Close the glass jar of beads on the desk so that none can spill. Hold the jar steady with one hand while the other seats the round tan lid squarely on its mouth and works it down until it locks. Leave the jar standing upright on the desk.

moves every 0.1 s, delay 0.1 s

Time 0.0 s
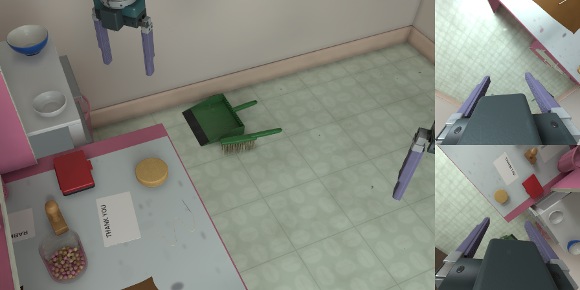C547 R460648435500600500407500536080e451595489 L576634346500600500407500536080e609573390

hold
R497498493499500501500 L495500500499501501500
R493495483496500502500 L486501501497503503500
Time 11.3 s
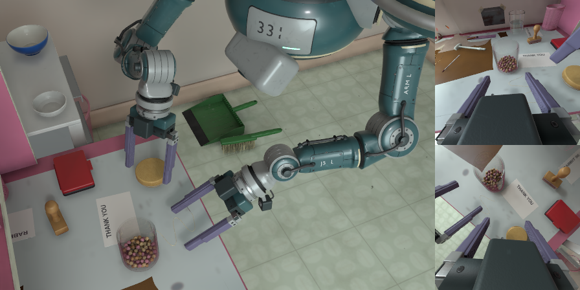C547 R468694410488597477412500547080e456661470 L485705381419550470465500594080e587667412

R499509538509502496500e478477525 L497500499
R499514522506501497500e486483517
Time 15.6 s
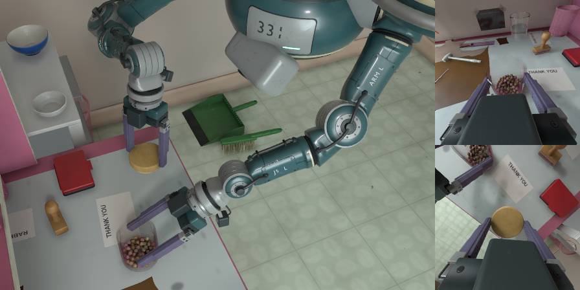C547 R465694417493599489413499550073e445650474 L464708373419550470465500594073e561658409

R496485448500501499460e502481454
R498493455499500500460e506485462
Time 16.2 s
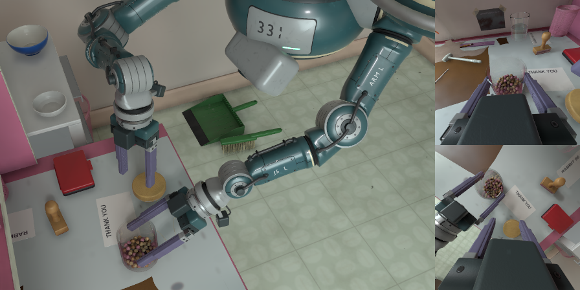C547 R464687398494599489414500550049e445642454 L464708373419550470465500594073e561658409

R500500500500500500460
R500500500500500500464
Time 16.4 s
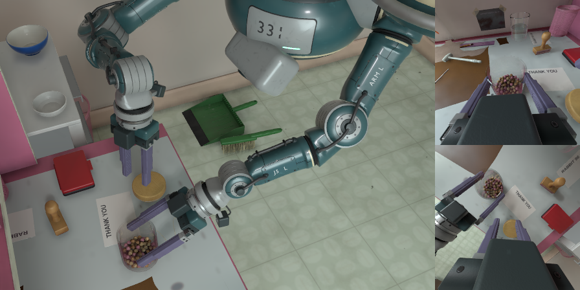C547 R464687398494599489414500550031e445642454 L464708373419550470465500594073e561658409

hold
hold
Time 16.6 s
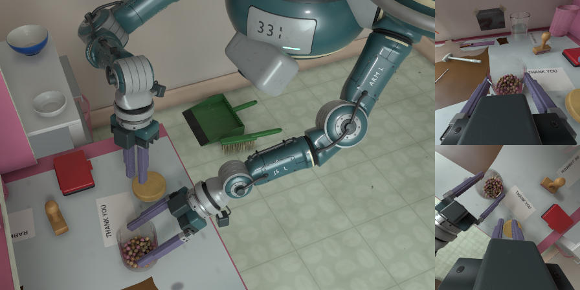C547 R464687398494599489414500550013e445642454 L464708373419550470465500594073e561658409

hold
R501503509500500500540
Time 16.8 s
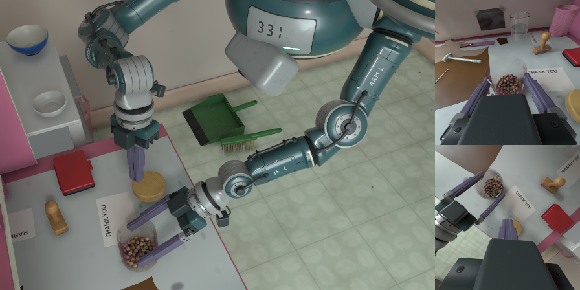C547 R464687398494599489414500550000e445642454 L464708373419550470465500594073e561658409

R503507518500500500540
R504511527500500500540
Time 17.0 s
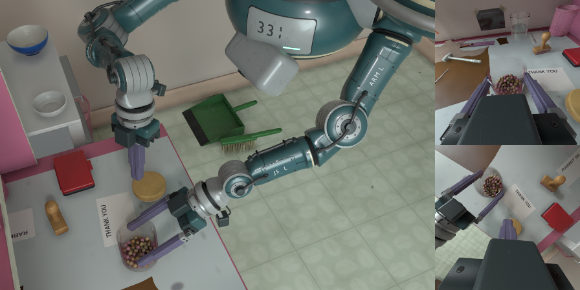C547 R464688401494599489414500550000e445642455 L464708373419550470465500594073e561658409

R505514530500500500540
R505516532500499500540
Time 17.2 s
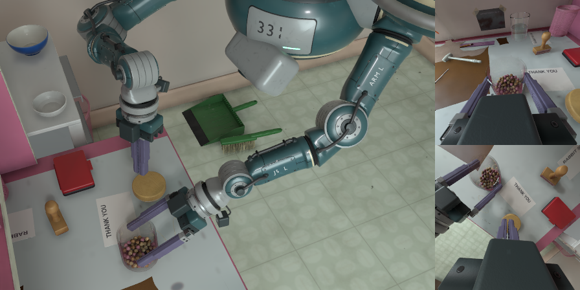C547 R465691406493599489414500550008e444643460 L464708373419550470465500594073e561658409

R505517529500499500540
R502517519501500500540
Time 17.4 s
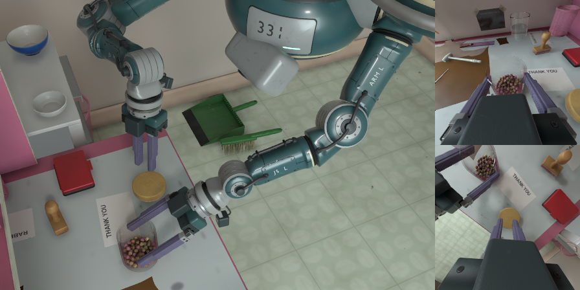C547 R466694413493599488413500550026e442643465 L464708373419550470465500594073e561658409

R500516508501500500540
R500511501500500500540
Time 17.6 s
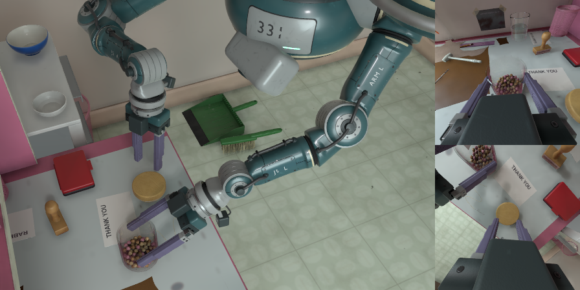C547 R467698416493599489413500550044e442644470 L464708373419550470465500594073e561658409

R500506500500500500532
hold
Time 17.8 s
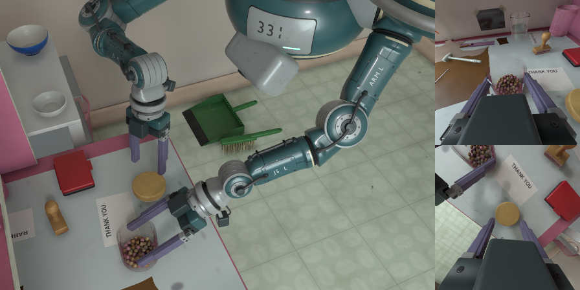C547 R467700416493599489413500550062e442644470 L464708373419550470465500594073e561658409

hold
R500500500
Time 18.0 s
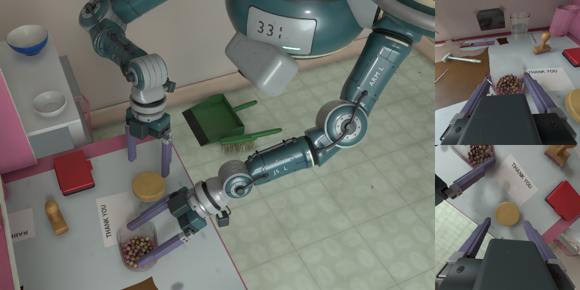C547 R467700416493599489413500550079e442645470 L464708373419550470465500594073e561658409

hold
hold
R499509499
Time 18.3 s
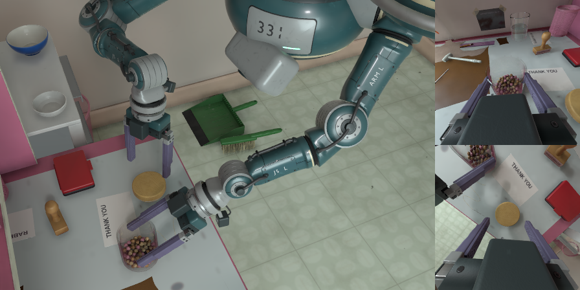C547 R467700416493599489413500550080e442645470 L464708373419550470465500594073e561658409

R498518498
R499522498
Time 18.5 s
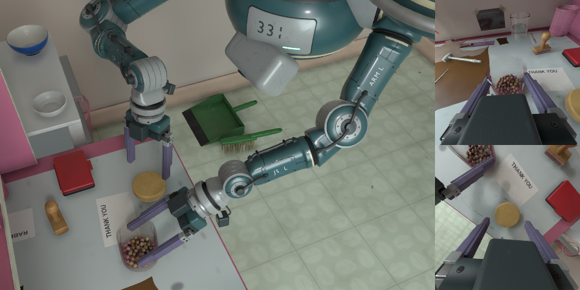C547 R467703416493599489413500550080e442645470 L464708373419550470465500594073e561658409

R499520498
R499518498
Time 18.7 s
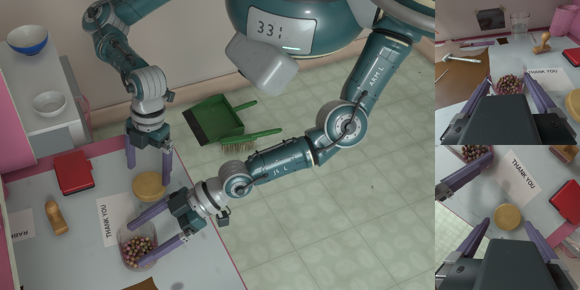C547 R466707416493599489413500550080e443647471 L464708373419550470465500594073e561658409

R499516499
R499514499
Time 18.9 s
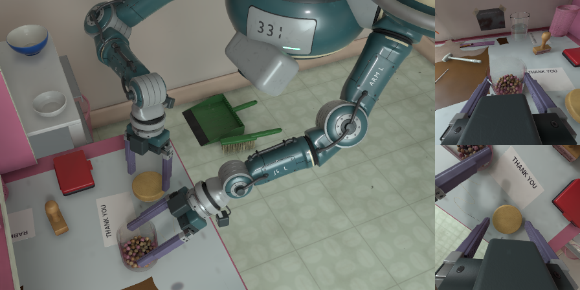C547 R466711415493599489413500550080e444648471 L464708373419550470465500594073e561658409

R499512499
R499507499
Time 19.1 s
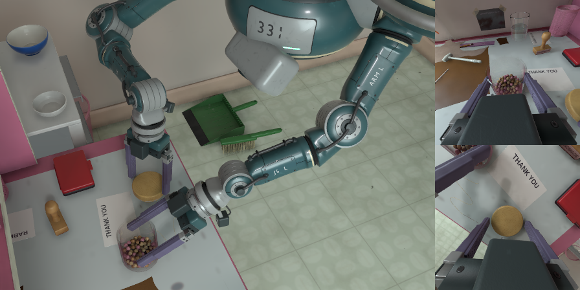C547 R466714415493599489413500550080e445649471 L464708373419550470465500594073e561658409

R500503500
hold
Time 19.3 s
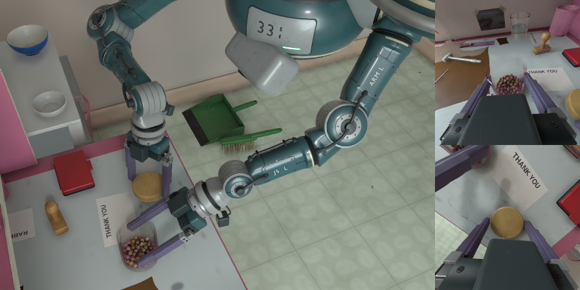C547 R466715415493599489413500550080e445650471 L464708373419550470465500594073e561658409

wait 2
R500499500500500500460
R500499500500500500460
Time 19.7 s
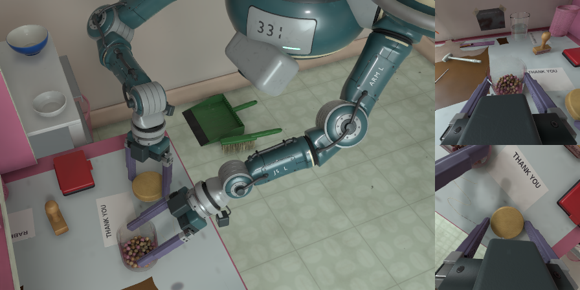C547 R466715415493599489413500550080e445650471 L464708373419550470465500594073e561658409

R500500500500500500460
hold
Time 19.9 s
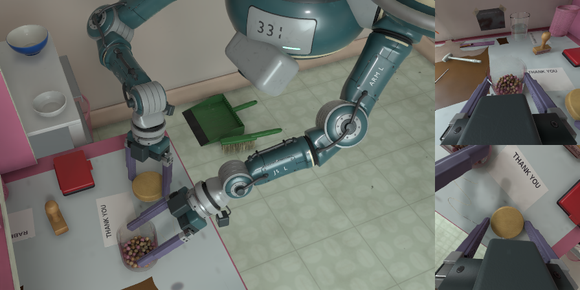C547 R466715415493599489413500550080e445650471 L464708373419550470465500594073e561658409

hold
R500500500500500500460
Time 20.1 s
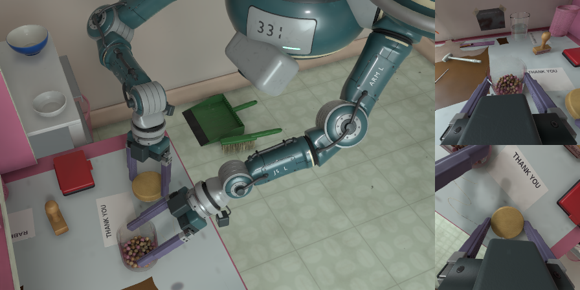C547 R466715415493599489413500550074e445650471 L464708373419550470465500594073e561658409

R500500500500500500490
R500500500500500500490
R500500500500500500490
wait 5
R500490499
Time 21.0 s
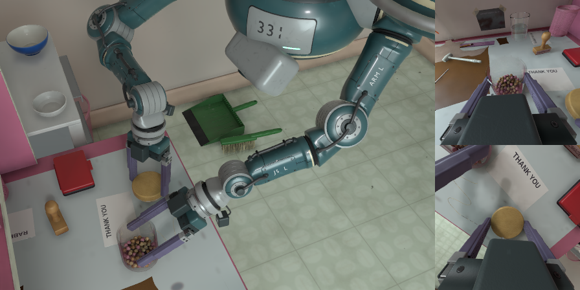C547 R466715415493599489413499550073e445650471 L464708373419550470465500594073e561658409

R500478497
R499465496
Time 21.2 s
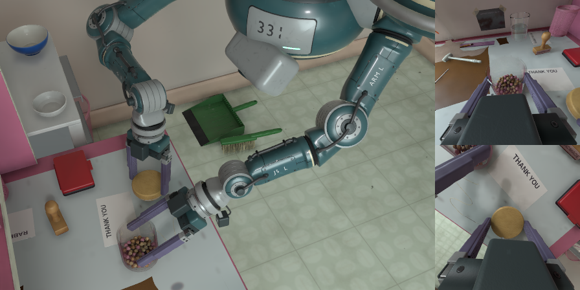C547 R466712415493599489413500550073e445649471 L464708373419550470465500594073e561658409

R499457494
R498456486
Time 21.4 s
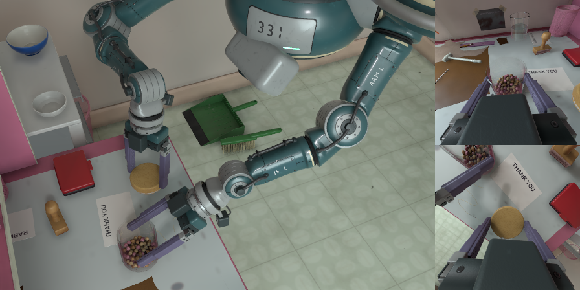C547 R466704414493599489413500550073e444647470 L464708373419550470465500594073e561658409

R497459475
R497471464500501499500
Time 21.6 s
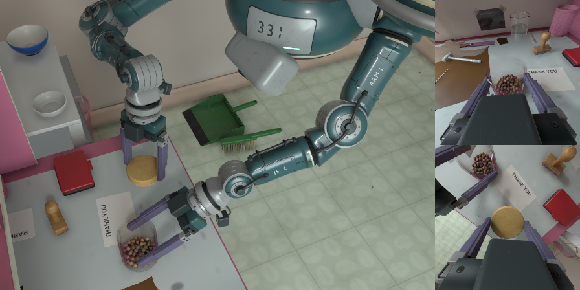C547 R465695410493599489413500550073e443645467 L464708373419550470465500594073e561658409

R496482455500501500500
R498490450
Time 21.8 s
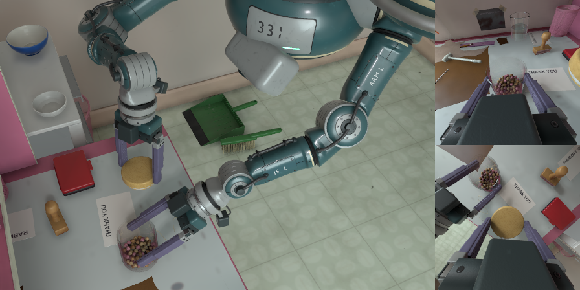C547 R464690402494599489414500550073e444644459 L464708373419550470465500594073e561658409

R501495448
R503498450
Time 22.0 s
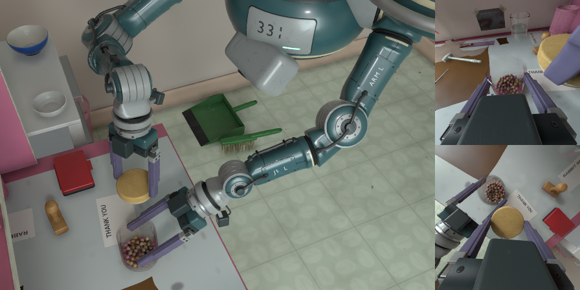C547 R464688391494599490414500551073e448642450 L464708373419550470465500594073e561658409

R504500455
R504504466
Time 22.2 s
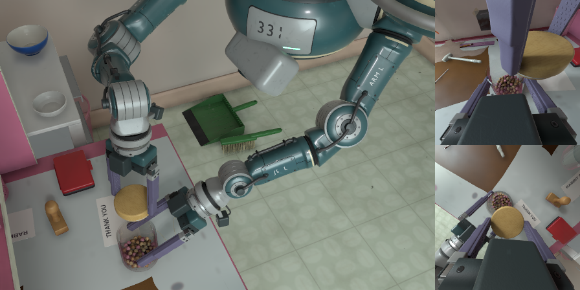C547 R465688381494599490414500551073e453640442 L464708373419550470465500594073e561658409

R503508478
R501509489
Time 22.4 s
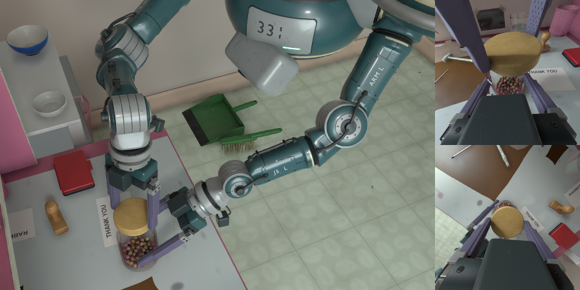C547 R465688375494599490414500551073e458638436 L464708373419550470465500594073e561658409

R499507496
R499504500
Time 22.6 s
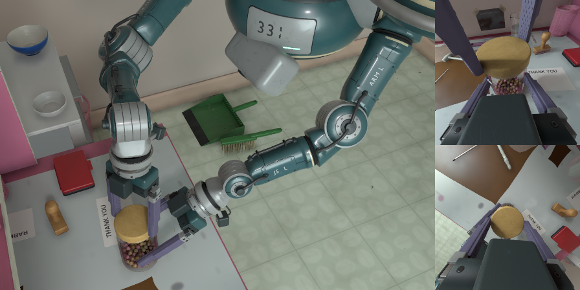C547 R466690373493599489414500551073e460638434 L464708373419550470465500594073e561658409

hold
hold
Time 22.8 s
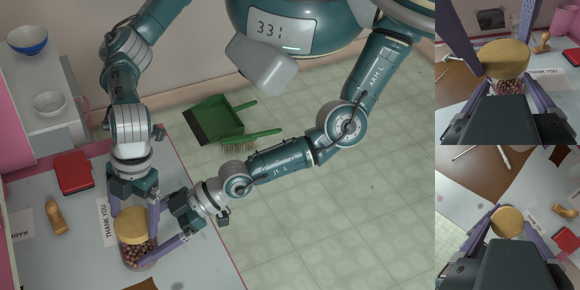C547 R465691373493599489414500550073e460639434 L464708373419550470465500594073e561658409

R500505500
R500510501
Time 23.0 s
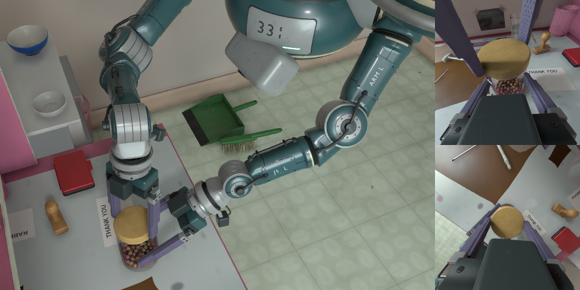C547 R465691373493599489414500551073e460639434 L464708373419550470465500594073e561658409

R500512501
R499511500
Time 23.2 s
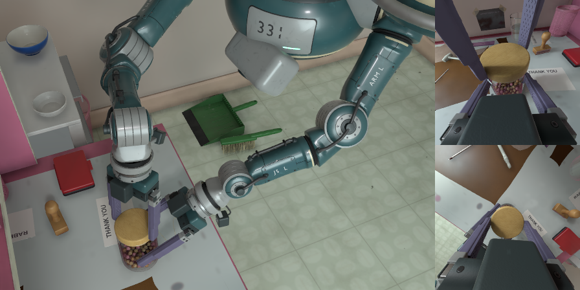C547 R466693374493599489414500550073e460639434 L464708373419550470465500594073e561658409

R500510499
R500509499
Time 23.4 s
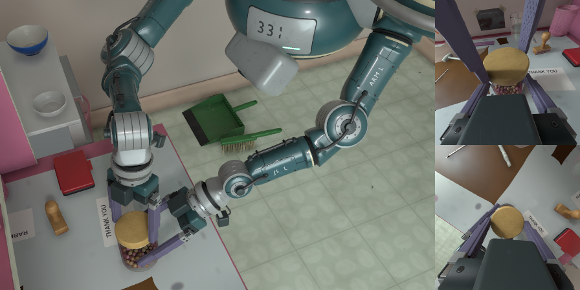C547 R465696373493599489414500550073e460640435 L464708373419550470465500594073e561658409

R499509500
R499510500
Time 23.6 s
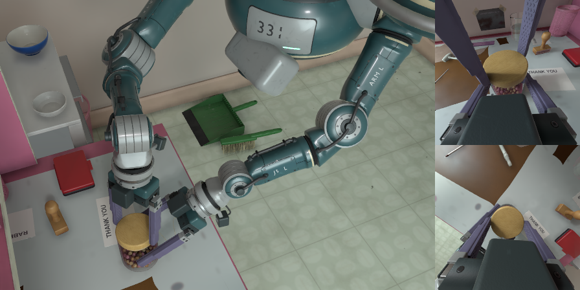C547 R465697373493599489414500550073e461641435 L464708373419550470465500594073e561658409

hold
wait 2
R500505500
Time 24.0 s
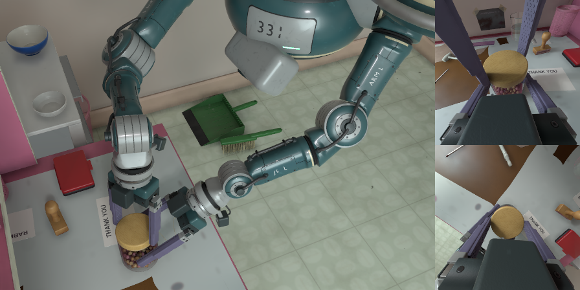C547 R465697373493599489414500550073e461641435 L464708373419550470465500594073e561658409

R500500500
R500499500
hold
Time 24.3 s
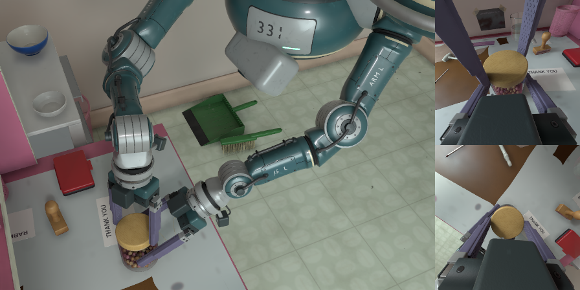C547 R465697373493599489414500550073e461641435 L464708373419550470465500594073e561658409

hold
hold
R500499500500500500510 L500500500500500500510
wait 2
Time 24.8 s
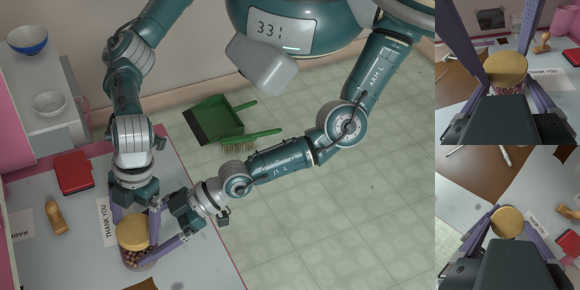C547 R465697373493599489414500551073e461641435 L464708373419550470465500594073e561658409

hold
hold
